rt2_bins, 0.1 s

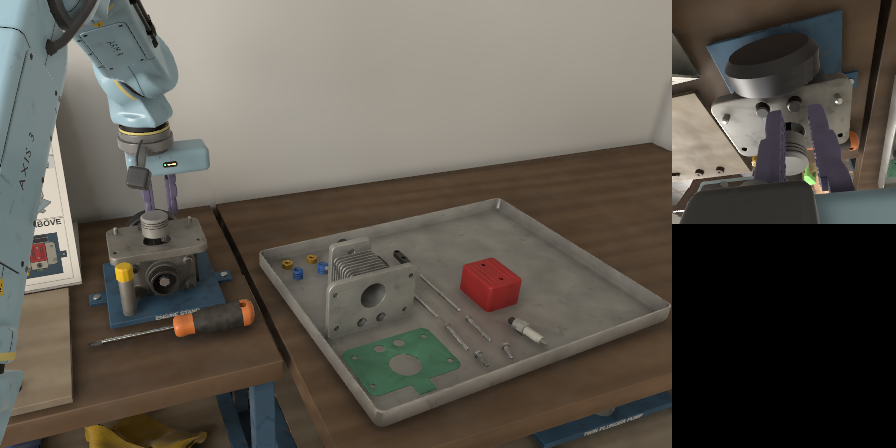R 596 -197 110, 0 0 -100, 1 -100 0, 18. Base. Camera -201 -146 507, 81 -33 -48, -36 -93 3

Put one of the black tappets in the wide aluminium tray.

0 128 127 125 128 128 128 191 128 128 128
